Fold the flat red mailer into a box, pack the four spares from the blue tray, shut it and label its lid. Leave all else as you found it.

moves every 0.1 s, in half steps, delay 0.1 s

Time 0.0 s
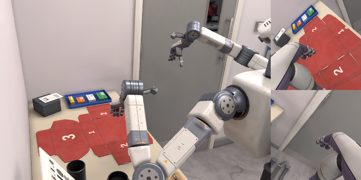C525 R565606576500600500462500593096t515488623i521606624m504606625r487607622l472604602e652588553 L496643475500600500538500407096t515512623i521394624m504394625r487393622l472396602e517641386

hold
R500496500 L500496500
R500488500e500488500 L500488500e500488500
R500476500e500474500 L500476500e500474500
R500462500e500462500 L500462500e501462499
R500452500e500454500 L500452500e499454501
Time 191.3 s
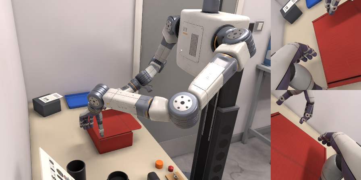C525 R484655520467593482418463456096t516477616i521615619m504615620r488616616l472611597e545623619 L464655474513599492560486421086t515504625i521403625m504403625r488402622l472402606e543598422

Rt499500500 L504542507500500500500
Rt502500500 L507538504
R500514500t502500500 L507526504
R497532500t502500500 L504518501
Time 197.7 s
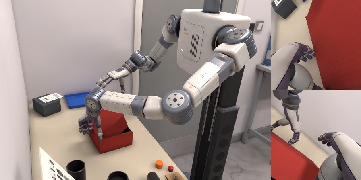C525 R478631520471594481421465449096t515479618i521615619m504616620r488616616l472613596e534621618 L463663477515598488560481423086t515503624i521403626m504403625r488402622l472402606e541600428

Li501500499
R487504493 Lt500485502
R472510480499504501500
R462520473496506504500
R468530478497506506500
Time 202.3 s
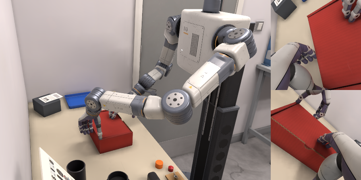C525 R494663520482598489415479451096t515487622i521606624m504607625r488605621l472604602e552628614 L463662476515598488560481422070t515499624i521415625m504414625r488413622l473412609e541600427

R429432522496514510500t500509501i500489500m500487500r500487501e460494499 L494476500t500480500i500508500m500504500r500505500l500505500
R402438531494520514500i500492499m500487500r500488500l501491504 L496474499t501469497i499514499m500507499r500505500l500505500
R388446537494524517500t500502500i500491499m500487500r500488500l501490503 L496474499t502469494i499517498m500510498r500504500l500504500
R381450541494524520500t500511500i500488500m500488500r500488500l500489502 L497474497t500504500i500499500m500500501
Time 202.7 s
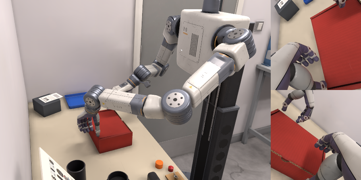C525 R479650524474596489412471461079t515497624i521591625m504591625r488590622l472593608e545627614 L462658476515598490560483422035t516473623i520427625m504421625r488420622l473418609e540598426

R385456545494520520500t500513500i500488500m500488500r500488500l500487501 L504474496t499516502m500500501r500501500
R390466551495514521500t500513500i500488500m500488500r500488500l500488500 L513476496i501492501
R402478559498506521500t500512500i500489500m500489500r500489500l500489500e473472532 L521478493503500500500m500501500
R413492565503500520500t500512500i500495500m500495500r500495500l500496500 L527482493503502500500
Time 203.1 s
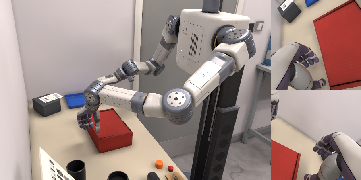C525 R456642533460591489413459473049t515511624i521575625m504575625r488575622l473576609e539624616 L463653476514598490560483422046t515483624i521423625m504422625r488421622l473419609e542597423

R424502568504494518500t500511500i500496500m500496500r500497500l500497500 L531488492503502500500
R431510570504490518500t500502500i500497500m500498500 L533490493503502500500e523498469
R435514574504488518500t501510498i500491498m500495499 L534490492
R437514575505486517500t500503500i500498500m500499500 L534488492504502499500
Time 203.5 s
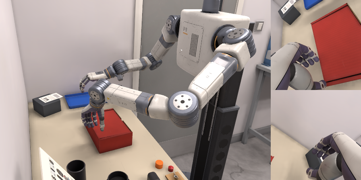C525 R442642544451587490419450469033t515521624i521570625m504570625r488570622l473572609e537619623 L468651475514599492560485421048t515484624i521422625m504422625r488421622l473419609e545597419

R437516575505486517500t501513498i500495499m500497500 L533488493
R435514574507486518500t499498501i500504501m500502501 L531490492504502501500
R437516573507488518500 L533490493
R435516574507488518500 L533488491503500500500
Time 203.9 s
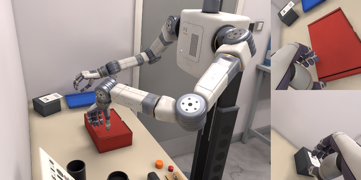C525 R430644558442581488428443460021t516530623i521565625m504567625r488570622l473572609e536612630 L474648473514599494559487420048t515484624i521422625m504422625r488421622l473419609e550597414

R435516574505486517500 L533488491504500499500
R434514575507486518500 L531492492
R434514575507486518500 L528502495503502500500
R435516571505488517500 L521514496
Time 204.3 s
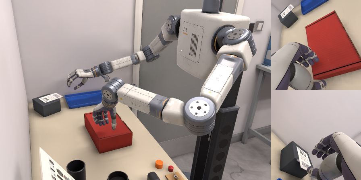C525 R416647573434574485440437451030t515524624i521569625m504569626r488570622l473572609e533610631 L481646472513599496559489420048t515484624i521422625m504422625r488421622l473419609e555598409

R448512559504490513500 L511518497
R471508531 L504514499501500499500
R491502508503498503500
hold
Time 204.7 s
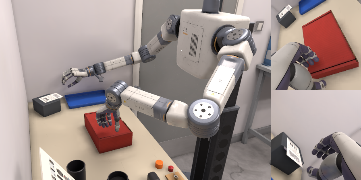C525 R406649584429568483449433446030t515524624i521569625m504569626r488570622l473572609e527610628 L484649471513599497558489419048t515484624i521422625m504422625r488421622l473419609e558599408

hold
hold
hold
R501500501 L497500500
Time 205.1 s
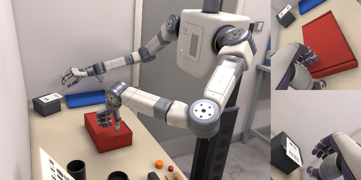C525 R406649584429568483449433445030t515524624i521569625m504569626r488570622l473572609e527610628 L484649471513599497558490419048t515484624i521422625m504422625r488421622l473419609e558599408

hold
R501498501
hold
hold
hold
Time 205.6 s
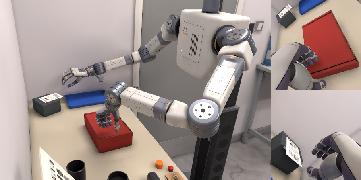C525 R406649584429568483449433445030t515524624i521569625m504569626r488570622l473572609e527610628 L483649471513599497558490419048t515484624i521422625m504422625r488421622l473419609e558599408

R494524494494500506500
R490546490490500510500
R486566486486500511500
R482560484486500514500
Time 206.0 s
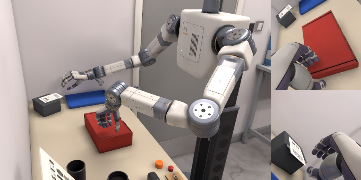C525 R405655582426564479453428449030t515524624i521569625m504569626r488570622l473572609e527617619 L484649471513599497558490419048t515484624i521422625m504422625r488421622l473419609e558599408

R481550477486500514500
R479532473486500514500
R475516471487500513500
R475510474489500511500
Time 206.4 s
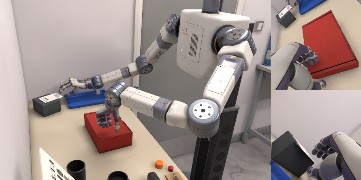C525 R401662578421555474459420455030t515524624i521569625m504569626r488570622l473572609e523622608 L483649471513599497558490419048t515484624i521422625m504422625r488421622l473419609e558599408

R475504474489500511500
R479502478490502510500
R486500486
hold
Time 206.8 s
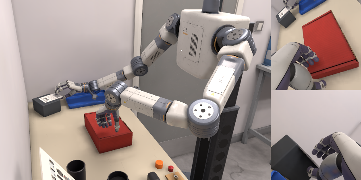C525 R397663573417547471465415462030t515524624i521569625m504569626r488570622l473572609e515621597 L483649471513599497558490419048t515484624i521422625m504422625r488421622l473419609e558599408

hold
hold
hold
Rt500505500i500495500m500494500r500495500l500495500
hold
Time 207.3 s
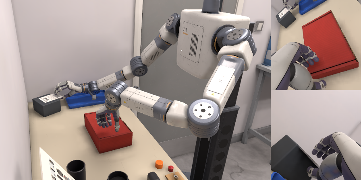C525 R396663573417547471465415462030t515524624i521569625m504569626r488570622l473572609e514621596 L483649471513599497558490419048t515484624i521422625m504422625r488421622l473419609e558599408

Rt500505500i500495500m500494500r500495500l500495500
R500500500t500505500i500495500m500494500r500495500l500495500
Rt500504500i500495500m500494500r500495500l500495500
Rt500504500i500494500m500494500r500495500l500495500
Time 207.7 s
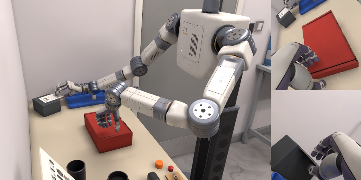C525 R396663573417547471465415462017t515530624i521563626m504562626r488563622l473565609e514621596 L484649471513599497558490419048t515484624i521422625m504422625r488421622l473419609e558599408

Rt500505500i500494500m500494500r500495500l500495500
Rt500505500i500494500m500494500r500495500l500495500
Rt500505500i500499500m500495500r500495500l500495500
Rt500505500i500500499m500497499r500495500l500494500
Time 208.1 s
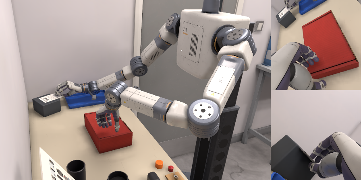C525 R396662573417547471465415462003t515537625i521556626m504553626r488556622l473558609e514621596 L484649471513599497558490419048t515484624i521422625m504422625r488421622l473419609e558599408

R500498500t500506500r500496500
R499490499t500505498i500495498m500496498r500493500l500494500
R499482499t501510496i500491498m500494497
R497478500t502515493i499489497m501493497
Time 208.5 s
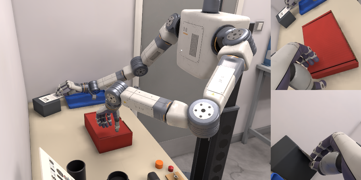C525 R397662573417547471465415462000t514539625i521556625m504553626r488551622l473552610e515621597 L484649471513599497558490419048t515484624i521422625m504422625r488421622l473419609e558599408

R500476500t502517493r500497498
R501472501r500497498 L500498500
R504466504
R506460506t501509497i500494498m500496498r500499500
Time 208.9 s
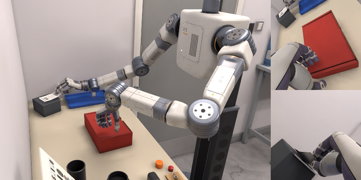C525 R396657573417548471465415462000t515541623i520553625m504551625r487547621l473549610e517622599 L483649471513599497558490419048t515484624i521422625m504422625r488421622l473419609e558599408

R506454509e524500527
R510450513e526498530
R514446514e526496536
R517442517e526492544
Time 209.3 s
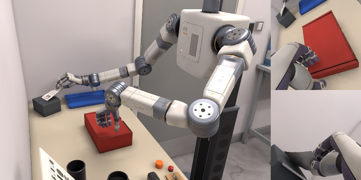C525 R397649574417548471464415462000t515541624i521553625m504551625r487546621l473549610e522622605 L483649471513599497558490419048t515484624i521422625m504422625r488421622l473419609e558598408

R513454513e521492536
R507476507e510496519
R501494501e503500506
hold
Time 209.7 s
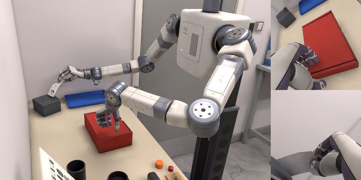C525 R400640577417548471464415462000t515541624i521553625m504551625r487546621l473549610e526621612 L484649471513599497558490419048t515484624i521422625m504422625r488421622l473419609e558598408

hold
hold
hold
hold
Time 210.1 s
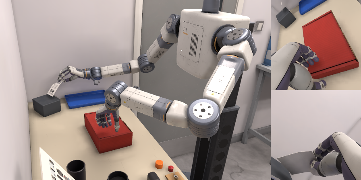C525 R400640577417547471465415462000t515541624i521553625m504551625r487546621l473549610e526621612 L483649471513599497558490419048t515484624i521422625m504422625r488421622l473419609e558599408

R501500499
hold
hold
hold
R527480502507504485500
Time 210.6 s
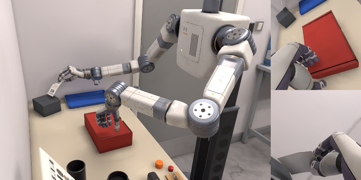C525 R400640577417547471465415462000t515541624i521553625m504551625r487546621l473549610e526621612 L483649471513599497558490419048t515484624i521422625m504422625r488421622l473419609e558599408

R555462502516510471500
R587456483515518463500i500493497
R603474448503526466500t501511496i500492497
R612488420493534467500t501509497i499493497
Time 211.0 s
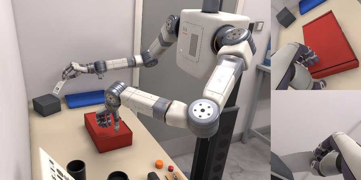C525 R409635577424561480450424458000t515541624i521553625m504551625r487546621l473549610e533615625 L483649471514599497558490419048t515484624i521422625m504422625r488421622l473419609e558599408

R613492410491538467500t501511496e561548466
R612492411491538467500t501513496i499492497m500495498r501499499e550558443
R613492413489538469500t501514495i500491496e542564420
R610492415491538470500e538568396
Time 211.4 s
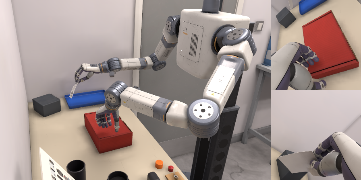C525 R434634560437578494425438479000t515541624i521553625m504551626r488545621l473549610e548625617 L483649471514599497558490419048t515484624i521422625m504422625r488421622l473419609e558599408

R610494410491536470500m501494497e536566376
R603496403492530477500e534556369
R594498392495522489500e536544376
R582498384499514501500e520524411
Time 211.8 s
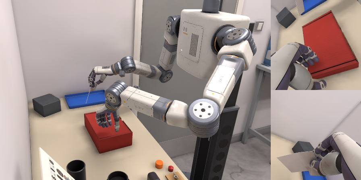C525 R453633545450587501413450499000t515541624i522552625m504551626r488545620l473549610e553634600 L483649471513599497558490419048t515484624i521422625m504422625r488421622l473419609e558599408

R575500377500504511500e495510446
R567508379505496526500e495504472
R563518386512488541500e504504485
R558524399520480553500e501500501
